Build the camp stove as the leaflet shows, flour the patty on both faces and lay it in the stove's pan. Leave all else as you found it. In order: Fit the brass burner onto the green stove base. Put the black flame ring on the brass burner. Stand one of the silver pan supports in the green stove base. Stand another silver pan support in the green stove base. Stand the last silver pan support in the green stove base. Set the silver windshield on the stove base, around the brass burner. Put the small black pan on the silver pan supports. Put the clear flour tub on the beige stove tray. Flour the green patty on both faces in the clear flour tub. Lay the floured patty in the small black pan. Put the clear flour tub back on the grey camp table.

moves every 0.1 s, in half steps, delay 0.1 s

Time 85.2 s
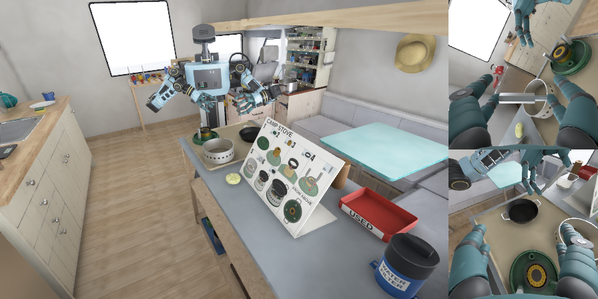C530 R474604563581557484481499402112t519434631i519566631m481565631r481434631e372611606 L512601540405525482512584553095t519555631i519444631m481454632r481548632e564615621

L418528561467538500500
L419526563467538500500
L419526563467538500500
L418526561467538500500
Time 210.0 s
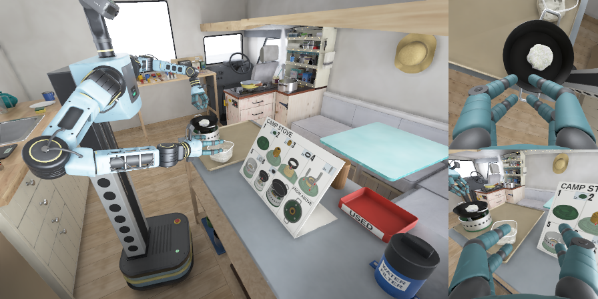C530 R476604444554526580583500444074t518473631i519563631m481563631r481473631e382567365 L456611577520592466428490431016t519515630i519484630m481483630r481513629e372546611

B499500491
B496499475
L497498499 B494497458
B492496446
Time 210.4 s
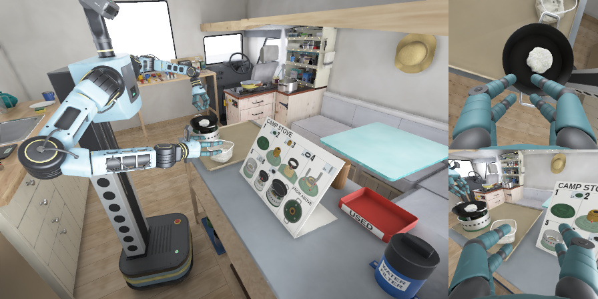C530 R474604440557526578581500441074t518473631i519563631m481563631r481473631e377567364 L459612574518592466426490434022t519519631i519481631m481481631r481519631e376546611

B491496438
B491496434
B492496437
B492497445
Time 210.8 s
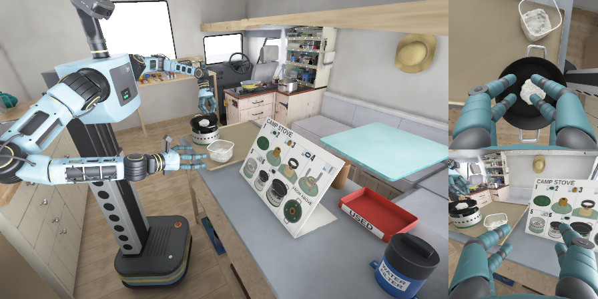C530 R461604419570526566569500427074t518473631i519563631m481563631r481473631e352567362 L471611553512592463415490448022t519519631i519481631m481481631r481519631e396545605

B494498457
B496499473
B499499488
B500500489
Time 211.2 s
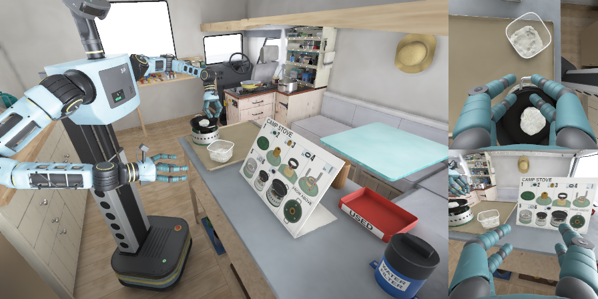C530 R449604405578526556558500419074t518473631i519563631m481563631r481473631e334567364 L477611537507592462409490460022t519519631i519481631m481481631r481519631e410546598

B501501475
B501501458
B501501445
B501501438
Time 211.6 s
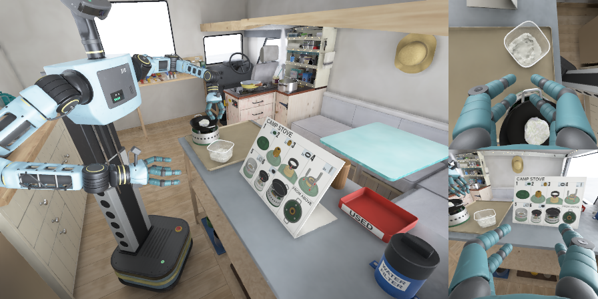C530 R444604399582526550552500415074t518473631i519563631m481563631r481473631e326567366 L482611529504592461406490467022t519519631i519481631m481481631r481519631e419546594

B501501435
B501501437
B501501444
B501501456
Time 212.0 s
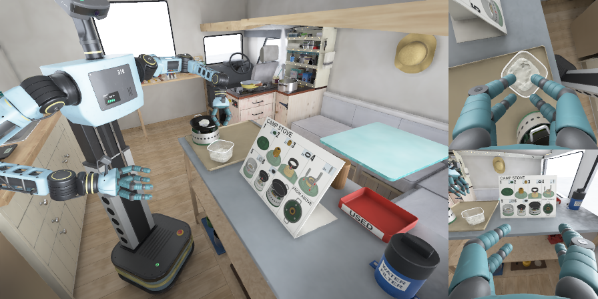C530 R428604384591526533535500406074t518473631i519563631m481563631r481473631e305567375 L489611504496592461402490486022t519519631i519481631m481481631r481519631e440546581

B500500472
B500500487
B501502489
B502505477
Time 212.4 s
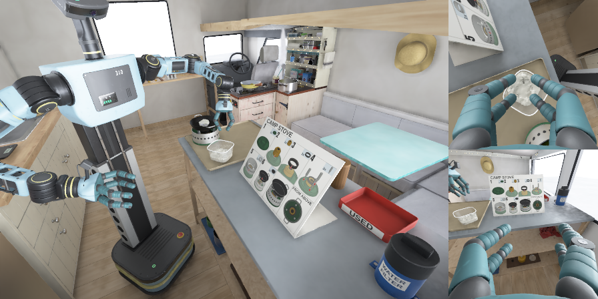C530 R419604378593526525525500403074t518473631i519563631m481563631r481473631e296567381 L492611492493592462401490495022t519519631i519481631m481481631r481519631e450546573

B503507460
B505510446
B506512437
B506512434
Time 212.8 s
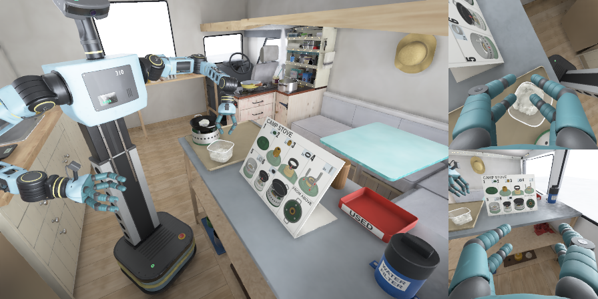C530 R410604375595526514515500401074t518473631i519563631m481563631r481473631e288567391 L495611480488592463401490506022t519519631i519481631m481481631r481519631e463546564

B505511437
B505510444
B504508455
B502505469
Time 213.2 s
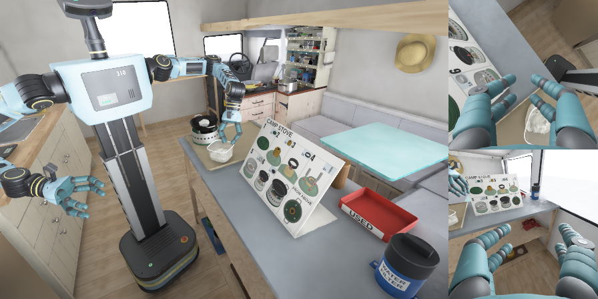C530 R394604370596526496495500400074t518473631i519563631m481563631r481473631e278567409 L498611457481592466404490525022t519519631i519481631m481481631r481519631e482546546

B501502486
hold
hold
R498500501
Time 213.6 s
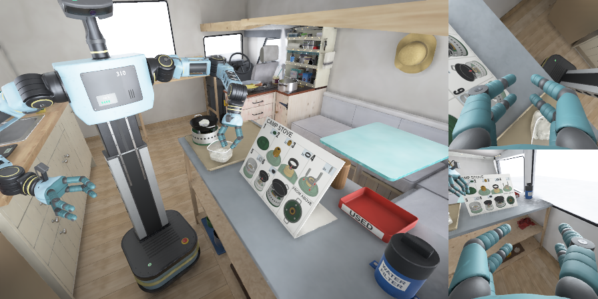C530 R389604369596526490490500401074t518473631i519563631m481563631r481473631e275567415 L497611450480592467405490531022t519519631i519481631m481481631r481519631e487545540

hold
hold
L499512522495502502500
L498526549489506505500
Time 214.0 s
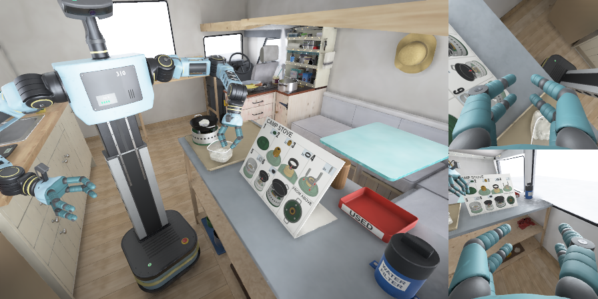C530 R389604369596526490490500401074t518473631i519563631m481563631r481473631e275567415 L497611450480592467405490531022t519519631i519481631m481481631r481519631e487546540

L497544580480510509500
L497556605475512513500
L499566619471512513500
L503568624469512514500
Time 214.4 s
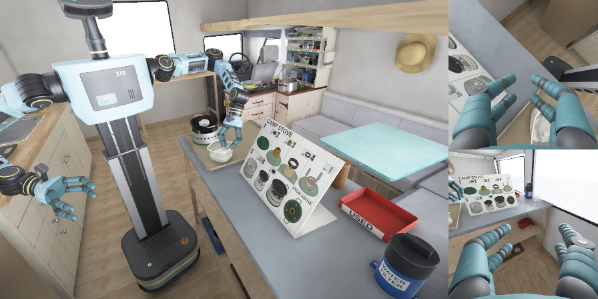C530 R389604369596526490490500401074t518473631i519563631m481563631r481473631e275567415 L497619463472586458408488537022t519519631i519481631m481481631r481519631e483539547

L503570624468512512500
L502566617470512511500
L501556600474512510500
L500542577479510507500
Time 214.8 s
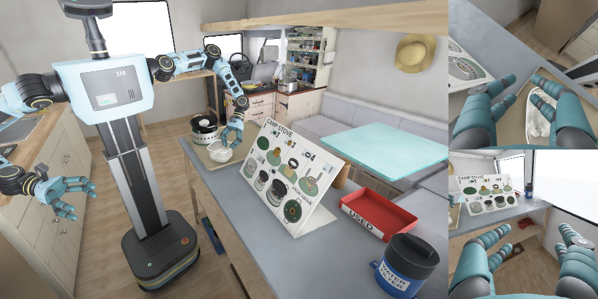C530 R389604369596526490490500401074t518473631i519563631m481563631r481473631e275567415 L497630483462575446412488545022t519519631i519481631m481481631r481519631e479535551

L499524547
hold
hold
L498500501
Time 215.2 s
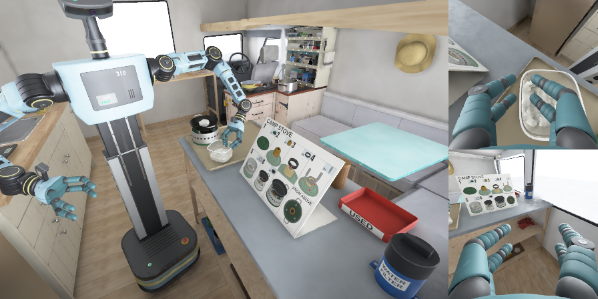C530 R389604369596526490490500401074t518473631i519563631m481563631r481473631e275567415 L497635491458570442414489549022t519519631i519481631m481481631r481519631e480537551

hold
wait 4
L497500497
hold
hold
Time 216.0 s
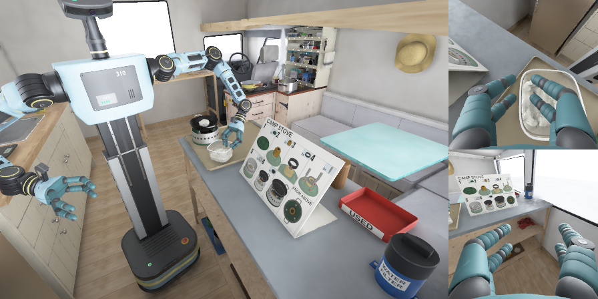C530 R389604369596526490490500401074t518473631i519563631m481563631r481473631e275567415 L497635491458570443414489549022t519519631i519481631m481481631r481519631e480537551

hold
L496520500
L496542500501502502500
L497556499
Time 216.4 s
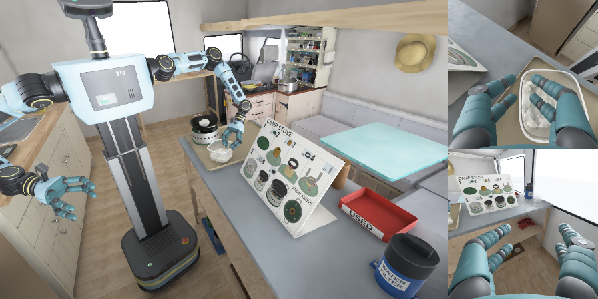C530 R389604369596526490490500401074t518473631i519563631m481563631r481473631e275567415 L497636490458570443414489549022t519519631i519481631m481481631r481519631e480538550

L499556498
L498540501
hold
hold
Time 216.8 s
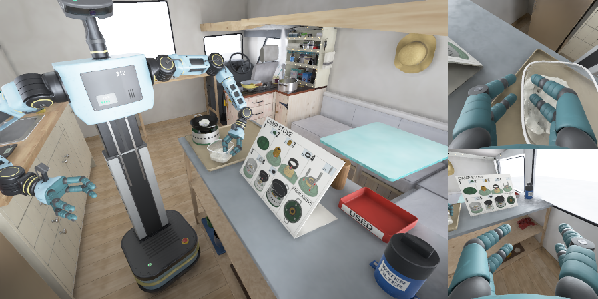C530 R389604369596526490490500401074t518473631i519563631m481563631r481473631e275567415 L497645490457570443414488550022t519519631i519481631m481481631r481519631e482544547

hold
hold
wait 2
Lt500488499i500511499m500511499r500490499
hold
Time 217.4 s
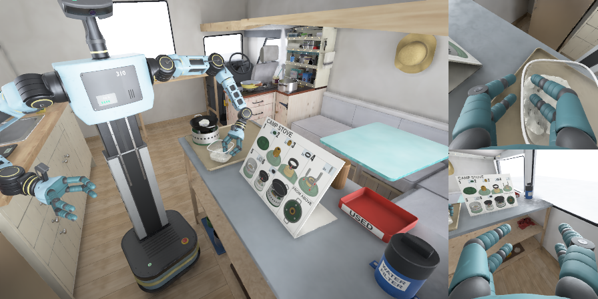C530 R389604369596526490490500401074t518473631i519563631m481563631r481473631e275567415 L497645490457570443414488550022t519519631i519481631m481481631r481519631e483545547

Lt500489500i500511499m500511499r500489499
Lr500493499
Lt499495500
Lt499494499i500504499m500506499
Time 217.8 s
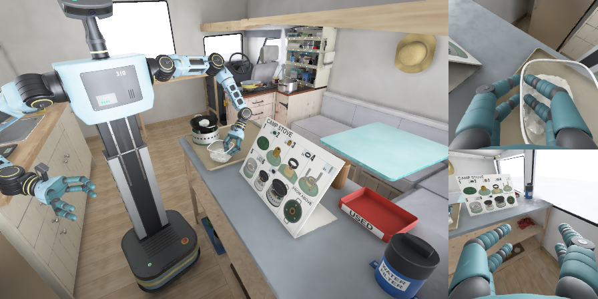C530 R389604369596526490490500401074t518473631i519563631m481563631r481473631e275567415 L496645490457570443414488550001t519508631i519491631m481491631r481508630e483545547

Lt499492498i500506499m500508498r500497500
Lt499492497i500508498m500510497r500495500
Lt500492495i500510497m500512495r500494499
Lt500492494i500511495m500513494r500493498
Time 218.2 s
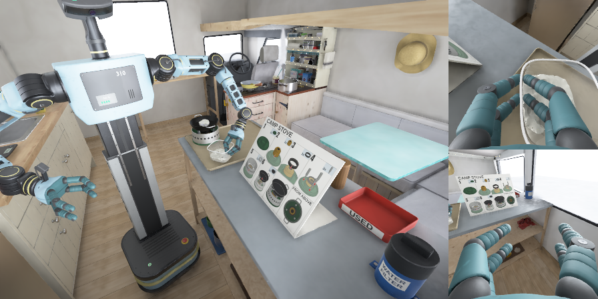C530 R389604369596526490490500401074t518473631i519563631m481563631r481473631e275567415 L497645490457570443414488550000t518507632i519492631m481492631r481507631e483545547

Lt501492493i500512494m500514493r500493497
hold
hold
Lt500498502i500501499m500501499r500498498
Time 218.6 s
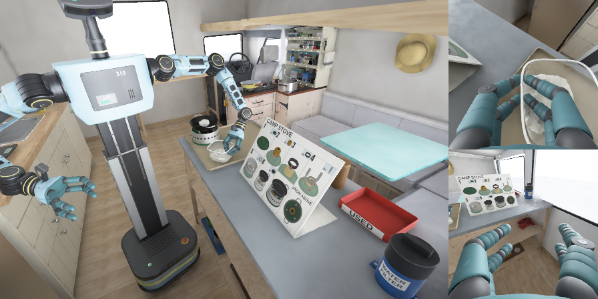C530 R389604369596526490490500401074t518473631i519563631m481563631r481473631e275567415 L497645490457570443414488550000t519508629i519493631m481493631r481508631e483545547

Lt500497502i500501498m500501498r500497496
L497490499t500496503m500502498
L498472501t499494501i500503497m500504497r500495496
L500454500t499494499i500506497m500507497r500494497
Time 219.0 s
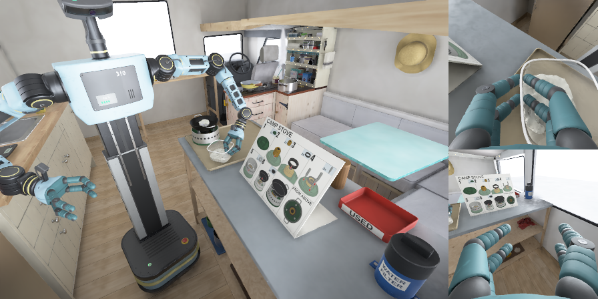C530 R389604369596526490490500401074t518473631i519563631m481563631r481473631e275567415 L496644490457570443414488550000t519507633i519491630m481491630r481508629e483545547

L498444501t499495496i500509496m500509496r500492498
L504434505500498500500
L513424509500492500500t501501497i500504500m500503500r500498501
L532416523500484500500t502500495i500504501m500505500r500496500
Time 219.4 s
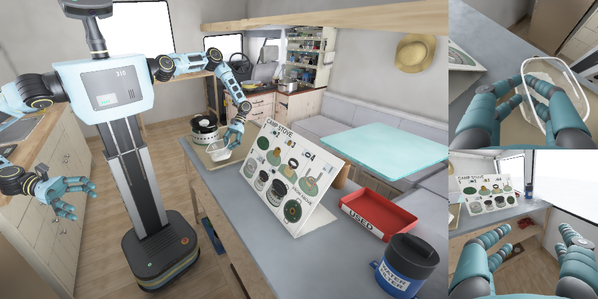C530 R389604369596526490490500401074t518473631i519563631m481563631r481473631e275567415 L497635490458571443414488549000t518508632i519493629m481492630r481508630e481539550

L552412538498474501500t502498494i500505501m500507500r500494499
L570410548498464501500t501495494m500509499r500492498e462458532
L580410556498460501500t500491495m500510497r500489496e454470538
L584414559500456500500t500490496m500511495r500488494e453488541
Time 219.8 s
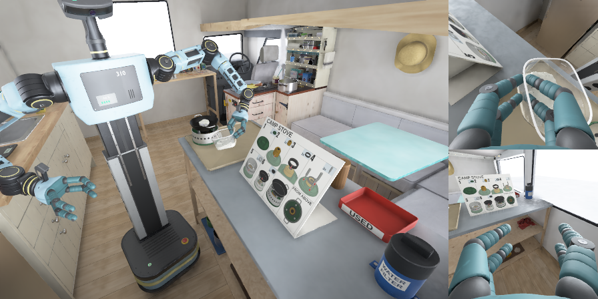C530 R389604369596526490490500401074t518473631i519563631m481563631r481473631e275567415 L507621496467571437407489535000t520510628i519494631m481492632r481508632e476530554

L586420560500456500500e454500538
L587430562500454500500e462512532
L590438563498452501500i500501497m500502497r500499498e467522528
L591448562498452501500i500498498m500501498e475532522
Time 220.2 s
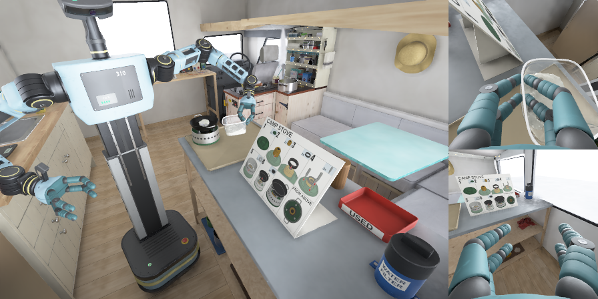C530 R389604369596526490490500401074t518473631i519563631m481563631r481473631e275567415 L522608506485571431401489510000t519508628i519493632m481492632r481507631e468529561

L591456562500452500500i500497498m500500497r500499497e481536517
L591462560500454500500i500500497m500503496r500497496e493540510
L591466560500452500500i500506496m500506495r500495496e500538504
L591468560500452500500i500511496m500510495r500494497e505528498
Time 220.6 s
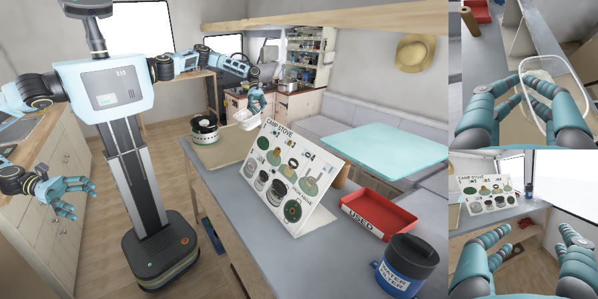C530 R389604370596526490490500401074t518473631i519563631m481563631r481473631e275567415 L538600516504570429402488483001t520506627i519488630m481490630r481508629e465534564

L592466559500452500500
L592466559502452499500
L592464557502452499500i500505500m500504501r500499502
L590466558502454499500i500508500m500508500r500495501
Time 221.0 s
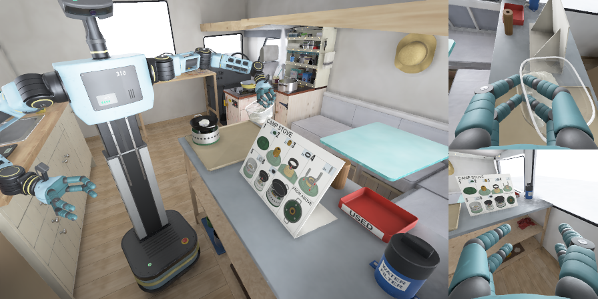C530 R389604370596526490490500401074t518473631i519563631m481563631r481473631e275567415 L554595527522570432410488457000t520506627i519490630m481491629r481508629e467538563

L589466556501454497500i500508501m500508501r500492501
L579470550501458497500m500508500r500492500
L564474539501466497500i500511498m500511498r500491499
L543482527502476499500i500513494m500513494r500492496
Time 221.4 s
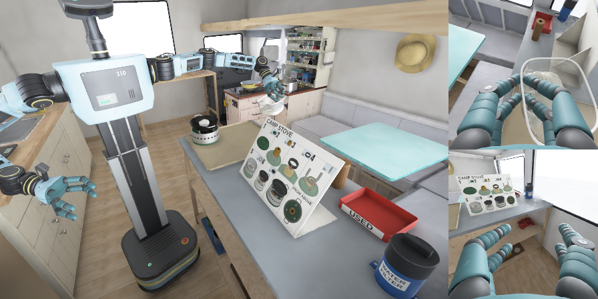C530 R389604370596526490490500401074t518473631i519563631m481563631r481473631e275567415 L569590536539570440424488436000t520507628i519491633m481491633r481506632e473538558

hold
hold
L500496500i500500498m500501498r500501498
Li500497498m500499498r500503498
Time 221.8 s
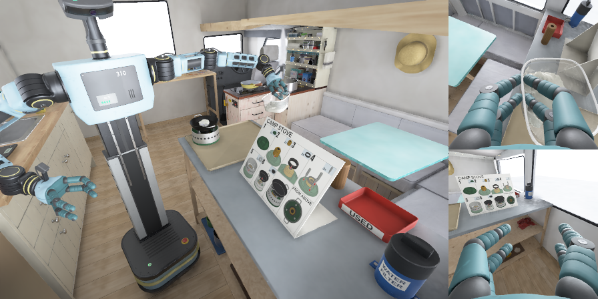C530 R389604369596526490490500401074t518473631i519563631m481563631r481473631e275567415 L574589539543571444429488430000t519508628i519493632m481492632r481507632e475538556

Li500496499m500498498r500504499
Li500499498m500500497r500502498
Li500506496m500505496r500499498
Li500510495m500510495r500497499
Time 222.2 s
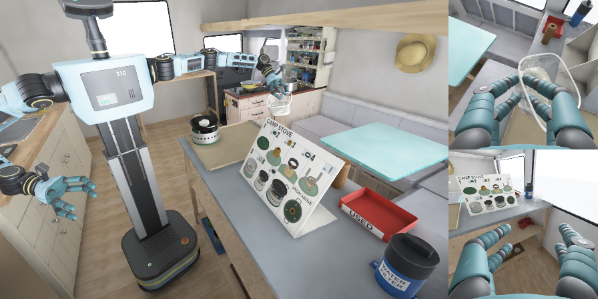C530 R389604370596526490490500401074t518473631i519563631m481563631r481473631e275567415 L574589539543571444429489430003t519506627i519487631m481488631r481510630e475538556

L497496499
hold
Lm500503501r500496500
Lm500505502r500492500
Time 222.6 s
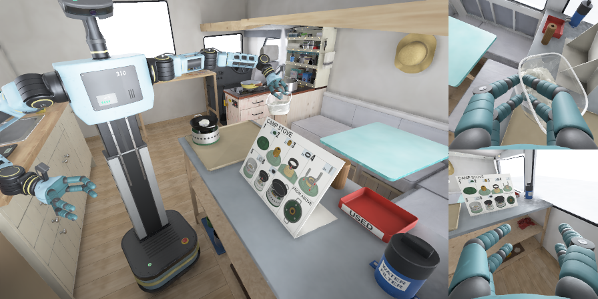C530 R389604370596526490490500401074t518473631i519563631m481563631r481473631e275567415 L574589538543571444429489430001t520506627i519489630m481492629r481510630e475538556

Lm500508501r500491500
Lm500508500r500490498
Lm500511497r500488496
Lm500512494r500488494 B501500499
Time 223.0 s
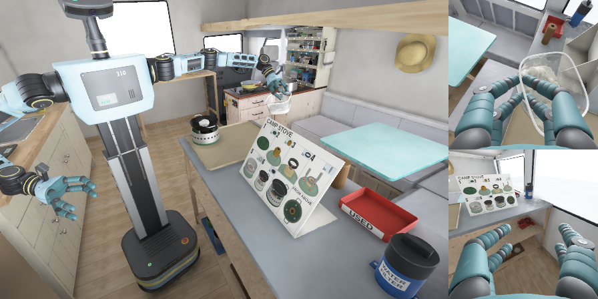C530 R389604370596526490490500401074t518473631i519563631m481563631r481473631e275567415 L574589538543571444429489430000t520506627i519489630m481491633r481508633e475538556

B508501493
B521503482
L501498493498500501500 B535505470
B545506462
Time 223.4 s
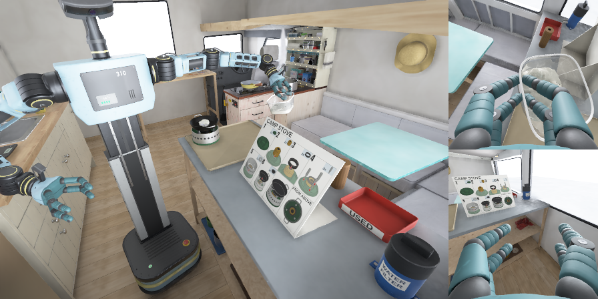C530 R388603366596526486486499401074t518473631i519563631m481563631r481473631e276567414 L579588528542570442426489433000t519505627i519490630m481491632r481506632e480538550

B550506457
B551506456
L493494503 B547505459
B539504466
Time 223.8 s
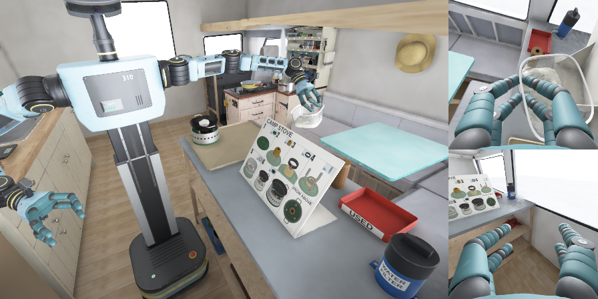C530 R390604347593527474473500404074t518473631i519563631m481563631r481473631e283567412 L600589482533571437419488443000t519505627i519490630m481491632r481507632e503538521

B527503476
B514502488
hold
hold
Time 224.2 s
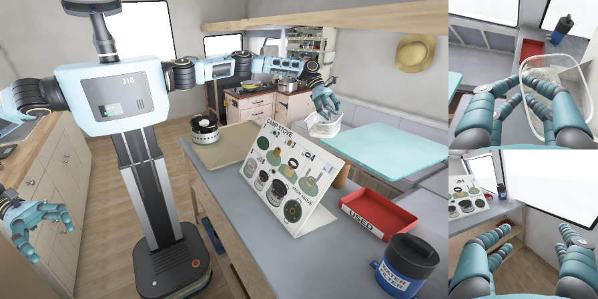C530 R388605339591526469468500405074t518473631i519563631m481563631r481473631e287567410 L607589461529571436415488448000t519505627i519490630m481492632r481507632e514538502

hold
hold
hold
hold
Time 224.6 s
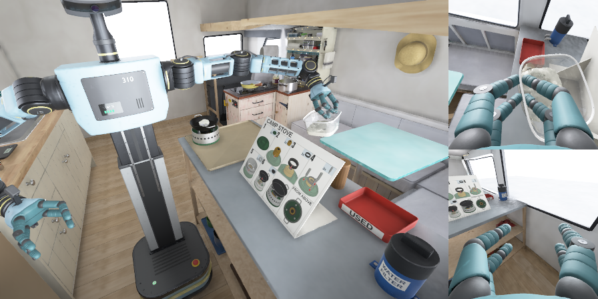C530 R388604340591526469468500405074t518473631i519563631m481563631r481473631e287567410 L606588463530570435415488448000t519505627i519490630m481492632r481507632e514538502

hold
hold
hold
R496502502 L496498500
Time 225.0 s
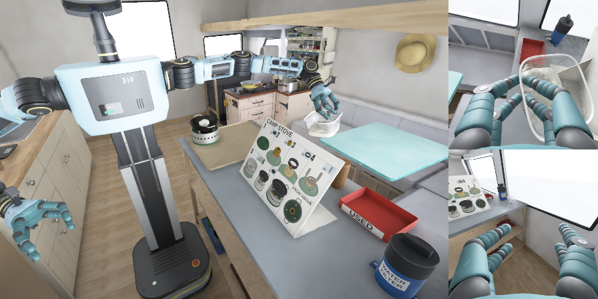C530 R388604340591526469468500405074t518473631i519563631m481563631r481473631e287567409 L606588463529570435415488448000t519505627i519490630m481492632r481507632e514538501

R497510499e500510500 L497508499e500510500
R497524499e500524500 L497520499e500524500
R497538499e499538498 L497536499e500540500
R497550499e500550500 L496548502e500550500
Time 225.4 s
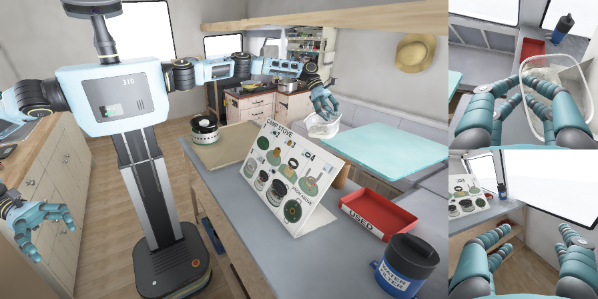C530 R388607340591526469468500405074t518473631i519563631m481563631r481473631e287568409 L606591462530570435415488448000t520505627i519490630m481492632r481507632e514540501

R497562499e503560501 L496560502e501554497
R498564501e503562503 L496562502e501556497
R498562501e503560501 L497558499e501554497
R496556502e500556500 L497552499e500554500
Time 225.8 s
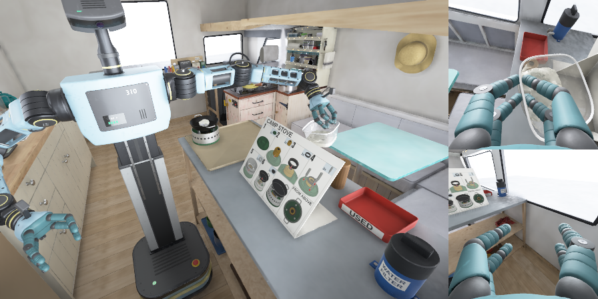C530 R388617340591526469468500405074t518473631i519563631m481563631r481473631e288578410 L606601463529570435415488448000t520505627i519490630m481492632r481507632e514548501

R496554500e500554500 L498550501e500556500
R496554500e500554500 L498550501e500556500
R498554501e500554500 L496552502e500554500
R498554501e500554500 L496552500e500554500
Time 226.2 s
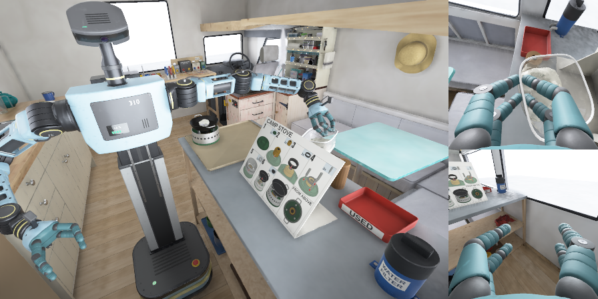C530 R388626340591526469468500405074t518473631i519563631m481563631r481473631e288587410 L606610462530570435415488448000t519505627i519490630m481492632r481507632e514558501

R498554501e500552500 L496550500e500554500
R497548499e499550498 L498546501e500550500
R497552499e500552500 L498548501e500552500
R498548501e499550498 L498546501e500552500
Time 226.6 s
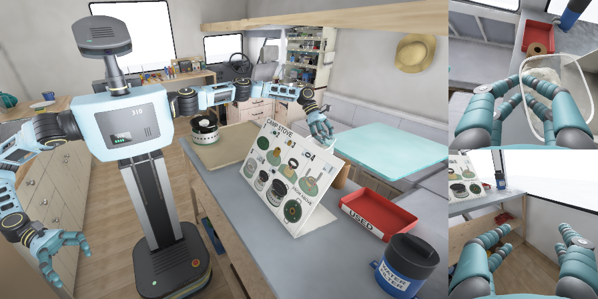C530 R388635340591526469468500405074t518473631i519563631m481563631r481473631e288596410 L606619463530570435415488448000t519505627i519490630m481492632r481507632e514567501

R498552501e500552500 L497548499e500552500
R498550501e500550500 L496546500e500552500
R496544500e497546499 L496542500e499548503
R496532500e495536498 L496530502e499542503
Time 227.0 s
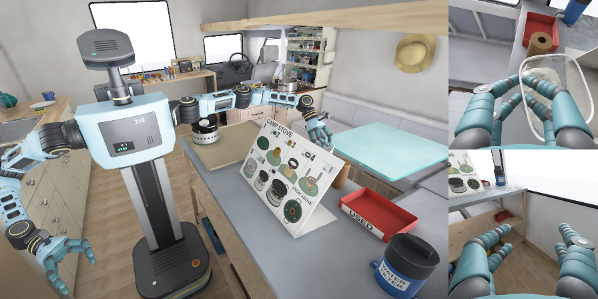C530 R388643340591526469468500405074t518473631i519563631m481563631r481473631e288605410 L606628462530570435415488448000t519505627i519490630m481492632r481507632e514575501

Le499528503
R498508501
L497498499
R498502501
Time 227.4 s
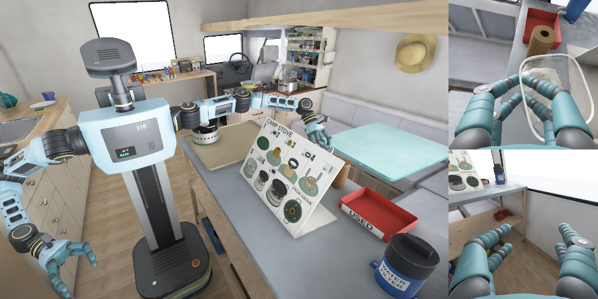C530 R388646340591526469468500405074t518473631i519563631m481563631r481473631e287609409 L606631463530570435415488448000t519505627i519490630m481492632r481507632e514581502

hold
hold
hold
hold
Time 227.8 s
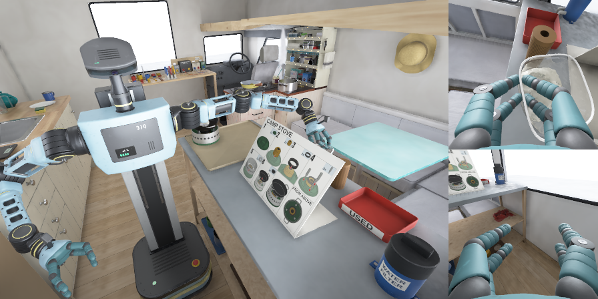C530 R388647340591526469468500405074t518473631i519563631m481563631r481473631e287609409 L606631462530570435415488448000t519505627i519490630m481492632r481507632e514581501

hold
hold
hold
hold
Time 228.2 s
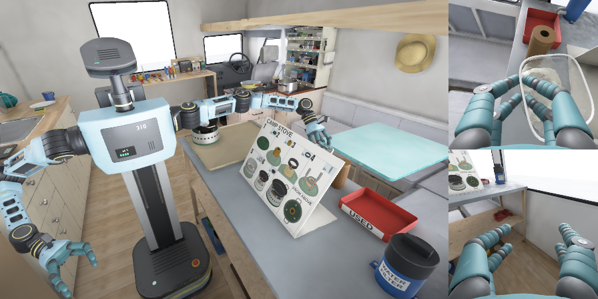C530 R388647340591526469468500405074t518473631i519563631m481563631r481473631e287609409 L606631462530570435415488448000t519505627i519490630m481492632r481507632e514581501

hold
hold
hold
hold
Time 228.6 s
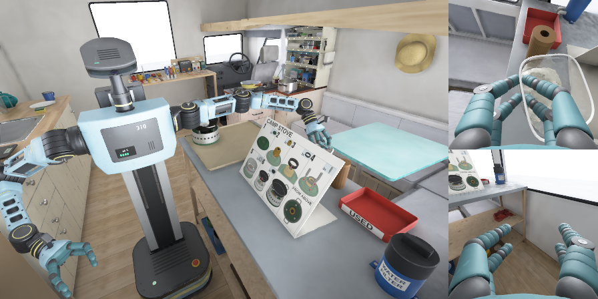C530 R388647340591526469468500405074t518473631i519563631m481563631r481473631e287609409 L606631462530570435415488448000t519505627i519490630m481492632r481507632e514581501

L496514502
L495532504
L495542504
L498542505
